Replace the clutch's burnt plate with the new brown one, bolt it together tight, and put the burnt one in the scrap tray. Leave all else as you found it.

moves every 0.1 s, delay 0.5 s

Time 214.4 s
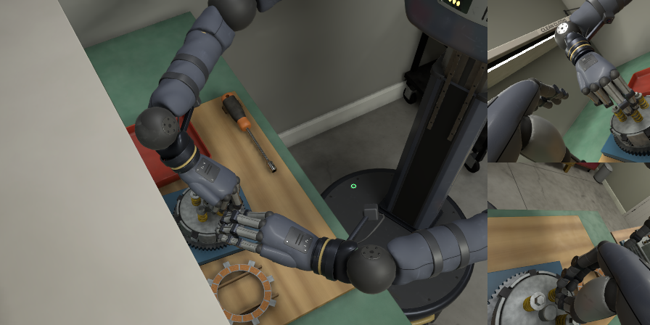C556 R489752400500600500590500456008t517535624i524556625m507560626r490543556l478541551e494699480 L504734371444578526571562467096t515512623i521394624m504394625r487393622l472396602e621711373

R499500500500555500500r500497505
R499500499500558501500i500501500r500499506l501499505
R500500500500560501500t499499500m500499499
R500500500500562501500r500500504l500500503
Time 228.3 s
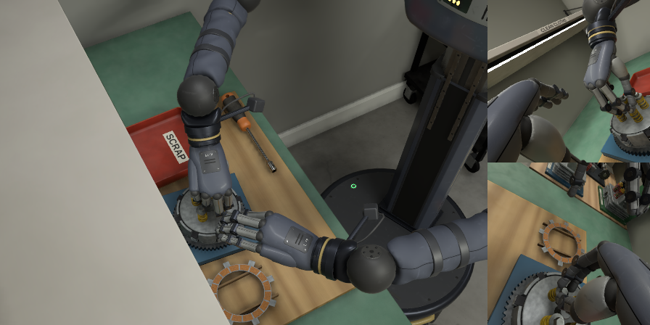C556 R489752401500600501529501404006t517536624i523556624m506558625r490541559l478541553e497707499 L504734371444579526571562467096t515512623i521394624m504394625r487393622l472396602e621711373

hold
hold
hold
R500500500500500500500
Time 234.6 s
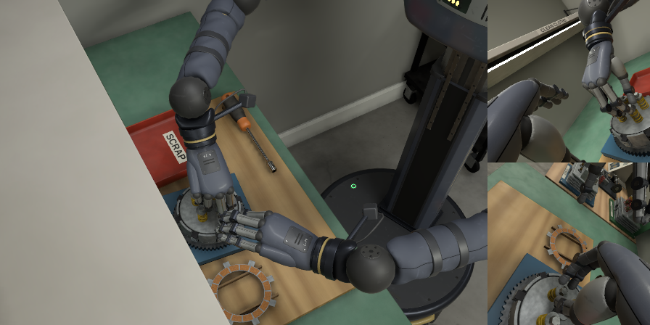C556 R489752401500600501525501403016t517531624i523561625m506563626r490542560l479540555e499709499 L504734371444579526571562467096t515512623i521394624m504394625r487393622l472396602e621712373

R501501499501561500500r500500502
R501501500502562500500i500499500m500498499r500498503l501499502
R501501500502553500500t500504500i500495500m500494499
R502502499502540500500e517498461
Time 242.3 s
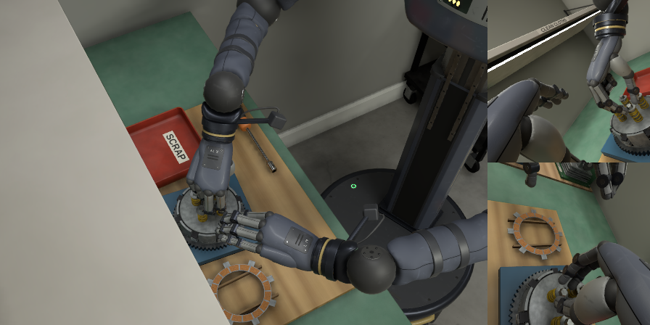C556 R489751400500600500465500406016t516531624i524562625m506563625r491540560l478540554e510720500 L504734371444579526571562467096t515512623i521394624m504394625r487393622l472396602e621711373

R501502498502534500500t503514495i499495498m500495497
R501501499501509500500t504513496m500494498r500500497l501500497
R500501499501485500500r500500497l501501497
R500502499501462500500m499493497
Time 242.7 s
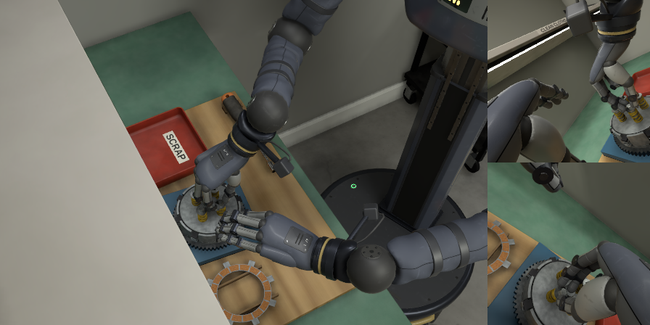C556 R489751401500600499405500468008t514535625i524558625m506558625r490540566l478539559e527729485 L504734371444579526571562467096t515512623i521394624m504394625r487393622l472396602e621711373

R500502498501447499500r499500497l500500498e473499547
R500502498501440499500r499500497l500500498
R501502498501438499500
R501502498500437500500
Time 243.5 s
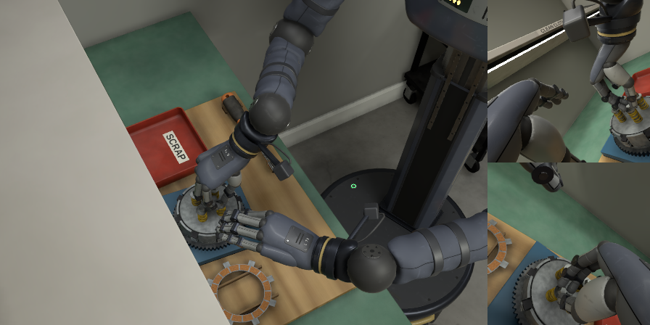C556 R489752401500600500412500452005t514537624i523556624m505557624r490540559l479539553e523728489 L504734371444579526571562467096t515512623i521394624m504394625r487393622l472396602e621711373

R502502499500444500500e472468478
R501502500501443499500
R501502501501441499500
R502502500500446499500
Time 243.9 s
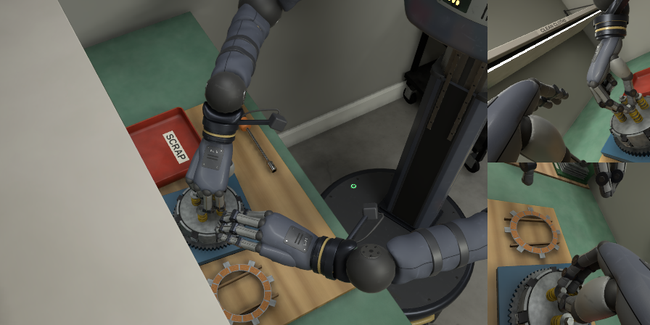C556 R488752400500600500483500402004t514537624i523556624m505557624r490540557l479540552e507717501 L504734371444579526571562467096t515512623i521394624m504394625r487393622l472396602e621711373

R502502500501458499500
R501501501501473500500
R501501502501488500500
hold
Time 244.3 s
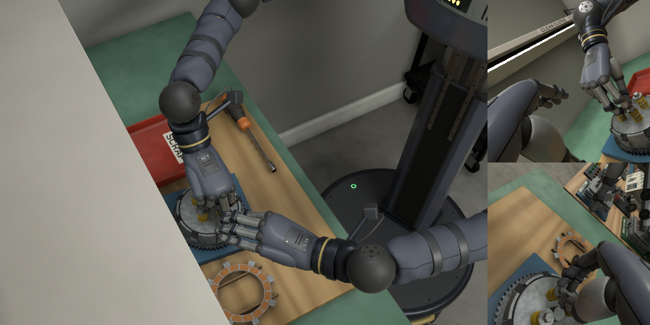C556 R488752400499600500560501420004t513538623i524556624m507558624r490542556l478541551e496705492 L504734371444579526571562467096t515512623i521394624m504394625r487393622l472396602e621711373

hold
hold
Rt502511497i499495499m499493497r500501500 Li499500500m500507500r500502500
Li497500500m500533494r500520501l501508504
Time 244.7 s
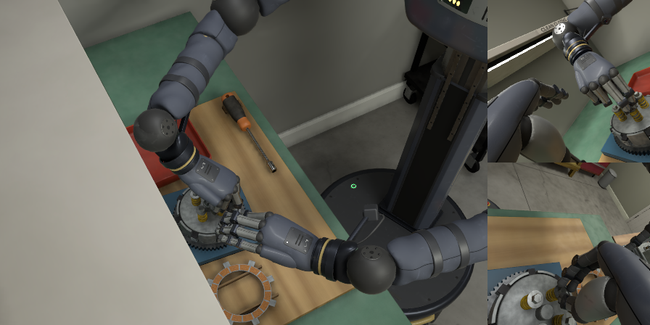C556 R489752400500600499595500469004t513538623i524557624m507558624r490542556l478541551e496700475 L504735371444579526571562467096t515512623i521394624m504394625r487393622l472396602e621711373

Li495500500m501555473r501551487l503537506
Li495500500m502550457r502562457l507561486
Lm502527461r502542447l506553460
Lr502515463l505526456
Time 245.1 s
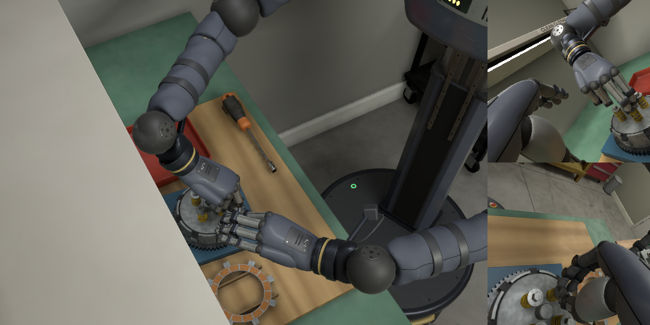C556 R489752400500600499596500471004t513538623i524556624m507558624r490542556l478541551e496699474 L504734371444579526571562467096t515512623i521394624m504394625r487393622l472396602e621711373

Lm500502493r501501487l501504474
Lm500501494r500500498
Lr500500498
Lm500500497r500500498l500500498
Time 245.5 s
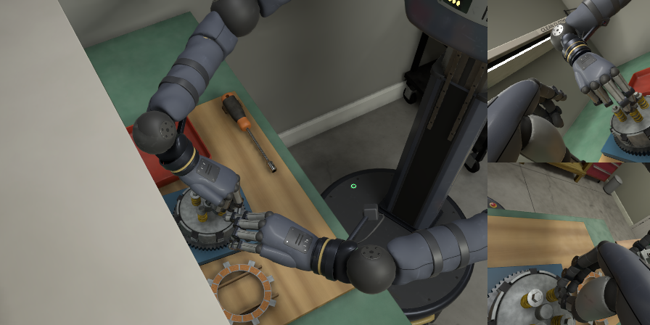C556 R489751400500600499596500471004t513538624i523556625m506558624r490543556l478541551e496699474 L504734371444579526571562467076t515512623i516395624m505448600r488446606l474435607e621711373

R500502501501499500500t502510497i499496499m500494498 Lt500498500i500504501r500499497l500500496
R500502501501491500500t501505498i500498499m500497499 Lt500490502i500516502
R500502501501481500500t500499500i500501500m500501500 Lt500487501i500517501
R500501501501475500500t500498500i500502500m500502500 Lt500485500i500513500
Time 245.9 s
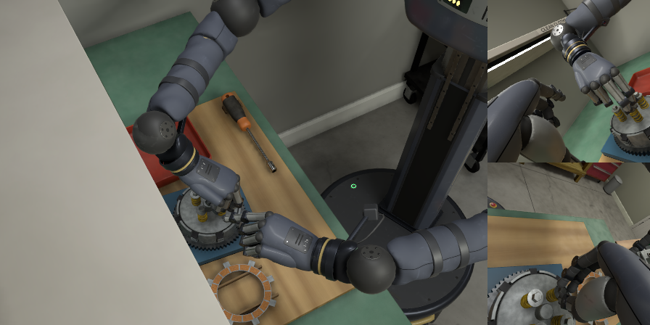C556 R489751400500600499596500471004t513538624i523556625m506558624r490543556l478541551e496699474 L504734371444579526571562467072t515512623i515395624m506456577r490460570l479461564e621711373

R500498501501475501500t500497500i500504500m500504500 Lt500489500i500511500
R501495501t500496500i500505500m500504500 Lt500488500i500513500
R501492501500500500500t501495500i500505500m500503500r500499502l500499502 Lt500486500i500513500
R502493502500518500500t502496500m500502500r500500504l501498505 Lt500488500i500512500
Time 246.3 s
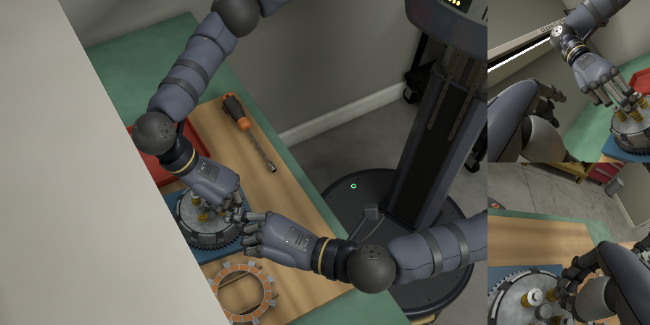C556 R489751400500600499597500476004t513537624i523556625m506558625r490543556l478541551e496699473 L504734371444579526571562467065t515509624i515401625m506456574r490460567l479461560e621711373

R504496503500534500500i500502501r500499504l500499504e492513539 Lt500490500i500507500
R506497504500544500500m500501501r500497504 Lt500491500i500505500
R506497505500549500500r500498504l500500502 Lt500501500
R504497506499550499500t501499501i500501500r500499505 Lt501489497i502515496m500500498r500500498l500500499
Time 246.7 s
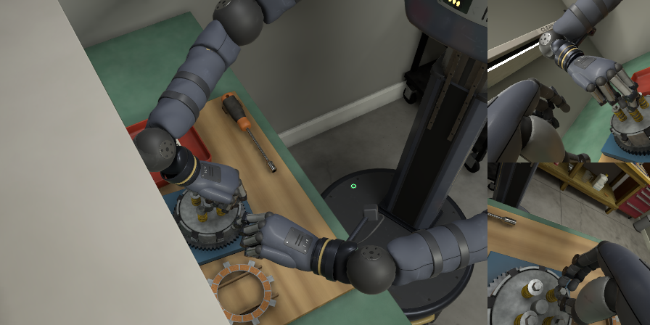C556 R489751400500600500600500506011t513534624i523559625m506561625r490543556l478541551e498695464 L504735371444579526571562467040t515492624i515419625m506456574r490460566l479461560e621711373

R499496508499548499500 Lt500496500i500503500m501500500r500500499l500499500
R483495513498538499500l500500502 L498501504500497497500m500500501l500500501
R464494519497526499500 L493503509500493493500t500498500i499500500m500500501l501500500
R454494527497519498500 L489504515500490490500t499500500i499498500r500500501
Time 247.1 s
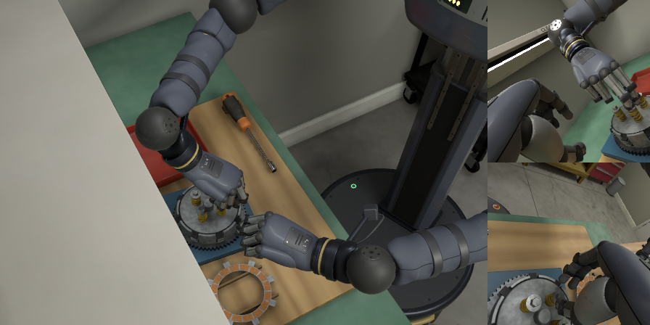C556 R490749401499600500594501465018t514530624i524563626m506563625r490541561l478540555e495699478 L504734371444579526571562467020t515478624i515430625m506457574r490460566l479461560e621711373

R455494533497516498500l501500501 L488505518501487488500
R458494537497516499500l501499501 L488505519501486487500
R460492538497516500500 L488505519502486487500
R462492536497515500500e499484531 L488505519502486488500
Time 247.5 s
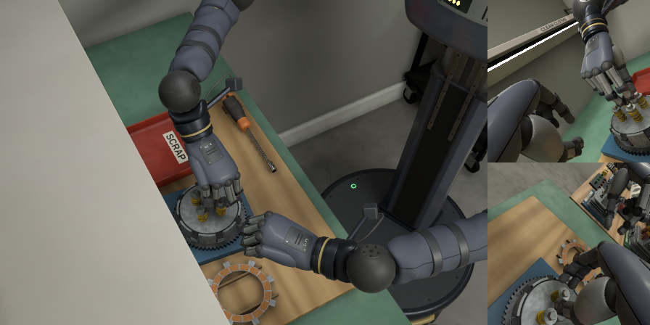C556 R489747405500600499552499415019t515529625i524564626m506564626r490540566l478540557e495704499 L504735372445579525573561468012t515473624i516436625m507457574r490460565l479461560e621711373

R465494532498513499500 L487505518501486488500
R472496525498510499500 L486506518501486487500
R481497517499507500500 L485506518501486487500
R490498510500504500500 L485507521501486488500
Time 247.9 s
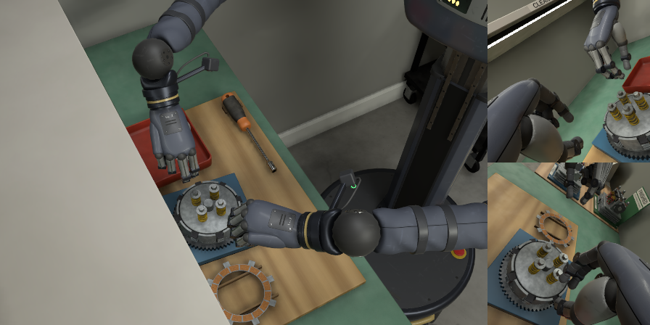C556 R470744417501600494528494404019t515529625i524564626m506564626r490540566l479539559e494700513 L499737378455588517586547483012t515472624i515435625m506457574r490460566l479461559e620707370

R497499504 L484508524501485488500e468490520
L482509526501485487500e464479517
L481508526501486487500e461473519
L484508523501488489500e465474520
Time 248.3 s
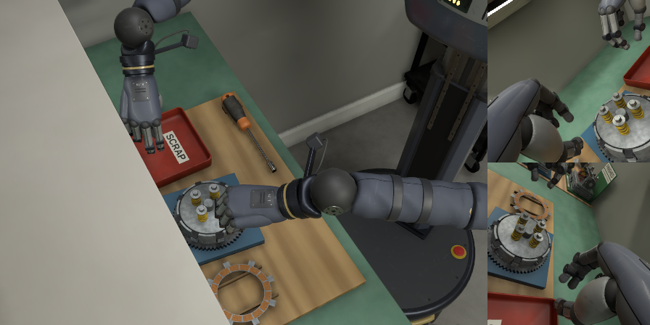C556 R455741431501599490509490401019t515529625i524564626m506564626r490540566l479539559e494694524 L494740386469594512595531501012t515473624i515434625m506457574r490460566l479461559e611706374

L488506518500491491500e472478519
L493503510500494495500e483486514
L498501504e493495506
hold
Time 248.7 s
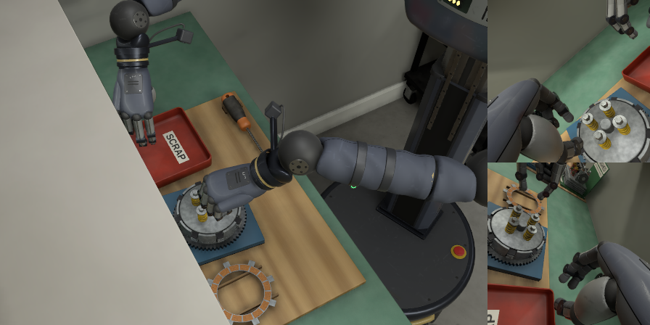C556 R453741434501599490505490401019t515529625i524564626m506564626r490540566l479539559e494693526 L488743396485598508597513522012t515473624i515434625m506457574r490460566l479461559e598702383

hold
L500505498500501500500
L499511498500502500500e499498500
L499514499e498498501
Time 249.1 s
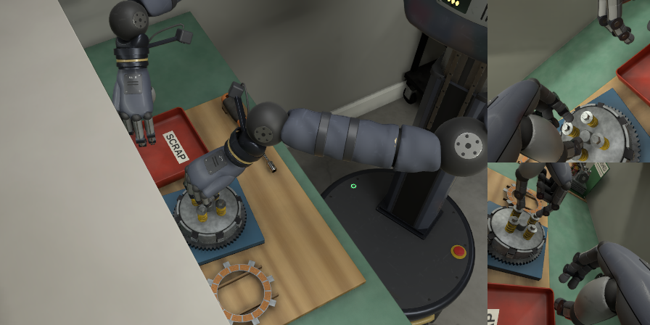C556 R452741434501599490505490401019t515529625i524564626m506564626r490540566l479539559e494693526 L482746403497600508593500536012t515473624i515434625m506457574r490460566l479461559e586693390

L500512499e498499501
L501513500e499500502
L501513500e498500503
L500513500e498500504
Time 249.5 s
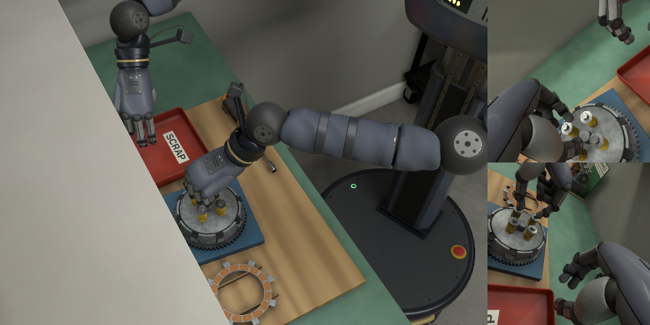C556 R453741433501599490505490401019t515529625i524564626m506564626r490540566l479539559e494693526 L482747403497600508593500536012t515473624i515434625m506457574r490460566l479461559e586693391

L500512500e498500503
L500507500
hold
hold
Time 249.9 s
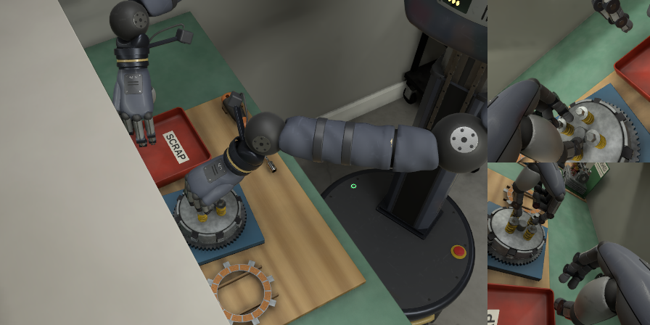C556 R452741433501599490505490401019t515529625i524564626m506564626r490540566l479539559e494693526 L482753403497600508594500535012t515473624i515434625m506457574r490460566l479461559e585692391

Lt500497500i500502500
L501500500t500496500i500503500
Li500503500
Lt500501500i500503500
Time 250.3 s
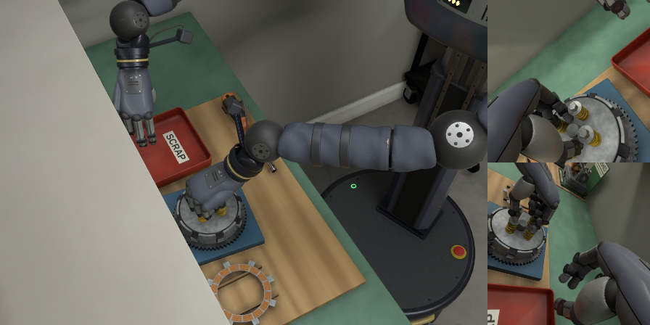C556 R452741434501599490505490401019t515529625i524564626m506564626r490540566l479539559e494693526 L482757403497600508594500535012t515473624i515434625m506457574r490460566l479461559e584692392

Li500504500
Lt500498500i500501500
Lt501492498i501506498m500500499r500500498l500500499
Lt501489497i501508497m500500497r500500497l500500497
Lt501492498i501506498
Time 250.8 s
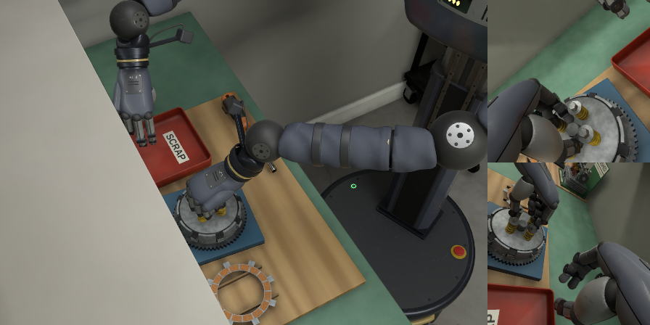C556 R452741434501599490505490401019t515529625i524564626m506564626r490540566l479539559e494693526 L482757403497600508594500535009t515471624i515436625m506457574r490460566l479461559e585693392

Lt501492498i501507498m500500497r500500497l501500497
Lm500500497r500500497
Lm500500497l501500498
Lt501491498m500500497r500500497l500500498
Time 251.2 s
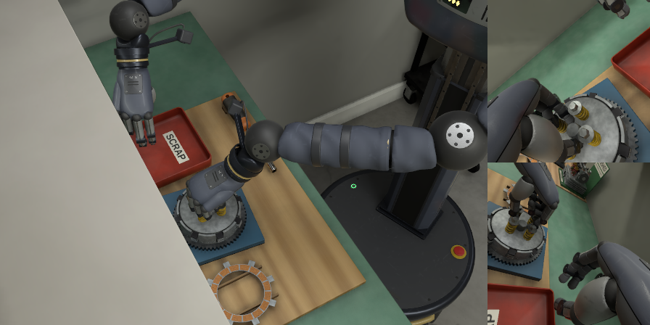C556 R452741433501599490505490401019t515529625i524564626m506564626r490540566l479539559e494693526 L482757403497600508594500535009t515471624i515438625m506457574r490460566l479461559e585693392

Li501508498m500500497l500500498
Lm500500497r500499497l500500498
Lt501490498m500500497l500499498
Lm500500497
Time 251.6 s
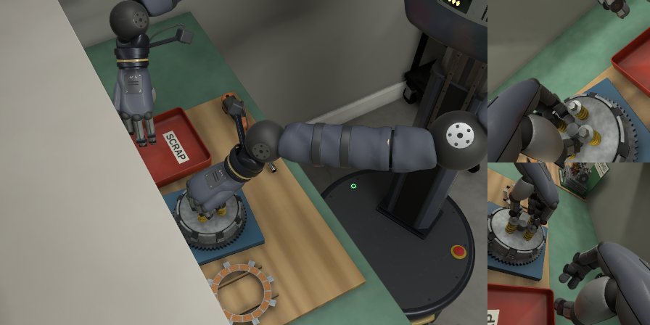C556 R452741433501599490505490401019t515529625i524564626m506564626r490540566l479539559e494693526 L482757403497600508594500535008t515470624i516439625m506456570r490460562l479461556e585693392

Li502509497r499499498
Lt501490497m500499498l500499499
Lr499499499
Lt501489497i501510497r500498499l500499499
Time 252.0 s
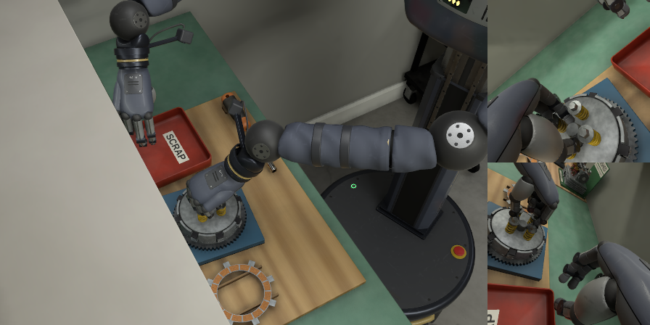C556 R452741433501599490505490401019t515529625i524564626m506564626r490540566l479539559e494693526 L482757403497600508594500535007t515470624i515439625m507456566r491460559l479461553e585693392

hold
hold
L500498500t501488497i501511497
L500497499
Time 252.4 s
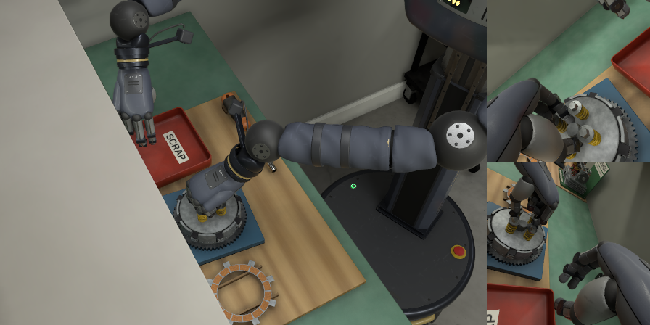C556 R452741433501599490505490401019t515529625i524564626m506564626r490540566l479539559e494693526 L482757403497600508594500535008t515469624i516439625m507455563r490458556l478459551e585693392

L500496499i502511496
L500495500t501487496i502513496
L501494500
L501495500i502512496
hold
L500497500
hold
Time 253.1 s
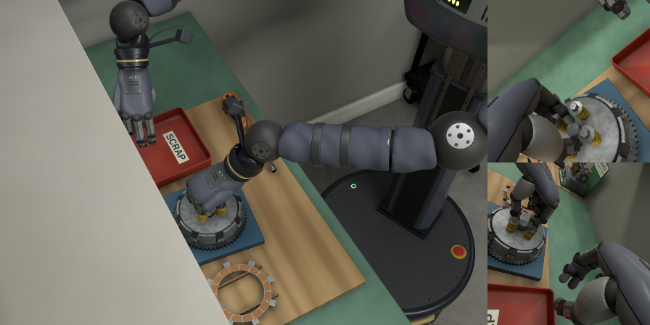C556 R452741433501599490505490401019t515529625i524564626m506564626r490540566l479539559e494693526 L482757402497600508594500535008t515469624i515439625m507455562r490457556l478459551e585692392

hold
hold
hold
L501497500
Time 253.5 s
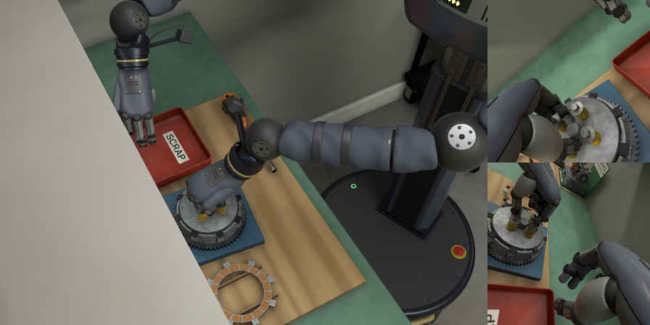C556 R452741433501599490505490401019t515529625i524564626m506564626r490540566l479539559e494693526 L482756402497600508594500535007t515469624i516439625m507455562r490457556l478459551e585692391

L501495500
L500493500
L500493500
L501492500
L501493500
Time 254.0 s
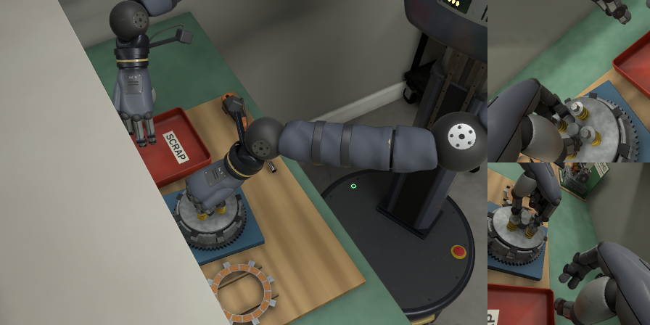C556 R452741433501599490505490401019t515529625i524564626m506564626r490540566l479539559e494693526 L482755402497600508594500535007t515469624i516439625m507455562r490457556l478459551e585692391

L500493500
L500493500
L501492501
L501493500
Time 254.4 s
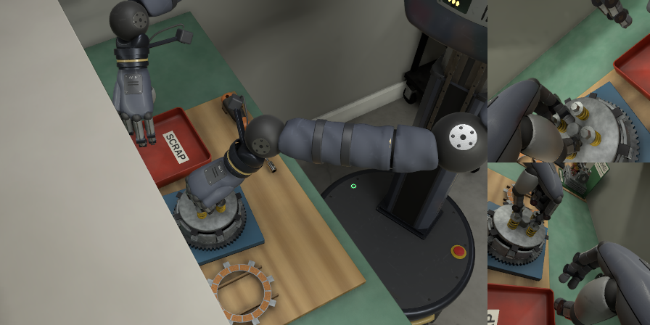C556 R452741433501599490505490401019t515529625i524564626m506564626r490540566l479539559e494693526 L482753403497600508594500535007t515469624i516439625m507455562r490457556l478459551e585691390

L501493500
L501493500
L501494500
hold
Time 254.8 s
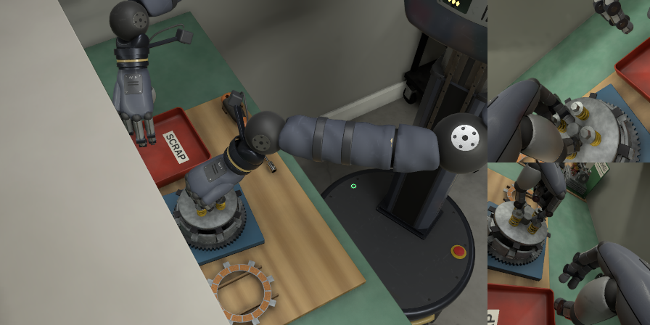C556 R452741433501599490505490401019t515529625i524564626m506564626r490540566l479539559e494693526 L482751402497600508594500535007t515469624i516439625m507455562r490457556l478459551e585690389

hold
hold
hold
Rt500499500i500502500m500500499
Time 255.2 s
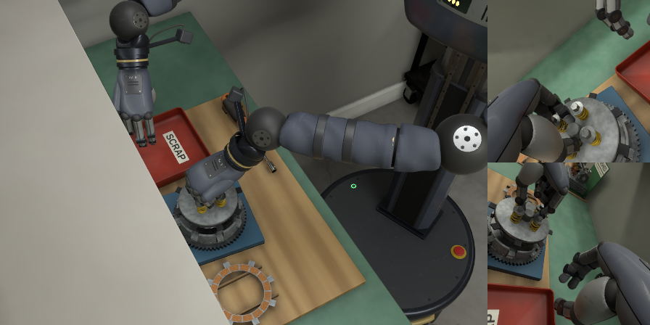C556 R452741433501599490505490401019t515529625i524564626m506564626r490540566l479539559e494693526 L482748403497600508594500535007t515469624i516439625m507455562r490457556l478459551e585690388

Rt499491501i499512502m499493494
Rt499476502i497527502m499481476 Lt503487496
Rt500465499i496533499m500482462
Rt501468497i493528496m501491461
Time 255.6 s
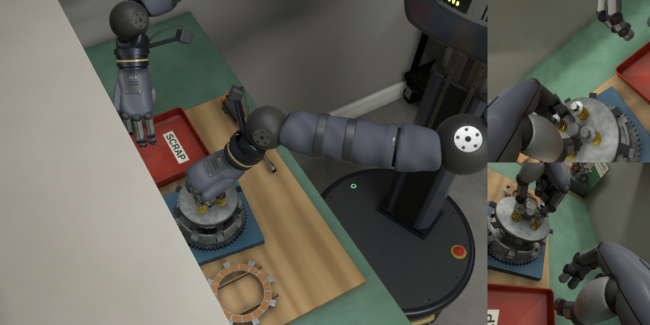C556 R452741433501599490505490401019t515529625i524564626m506564626r490540566l479539559e494693526 L483748403497600508594500535007t515469624i516439625m507455562r490457556l478459551e585689388

Ri494516496m501499475
Rm501500488
Lt500487496
Rm500499498
